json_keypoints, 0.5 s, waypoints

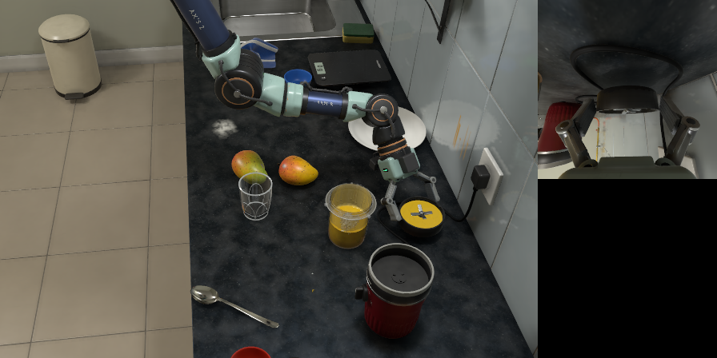R 502 -216 42, 29 -62 -73, 91 41 2, 95. Camera 70 -1102 1004, 9 73 -68, 99 -12 0
{"arm": {"points": [466.7, -141.7, 129.5, 449.4, -239.6, 41.0, 554.5, -192.0, 42.9]}}

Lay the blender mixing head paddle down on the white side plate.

{"arm": {"points": [435.8, -95.0, 179.6, 442.0, -149.7, 59.7, 539.4, -128.0, 105.0]}}
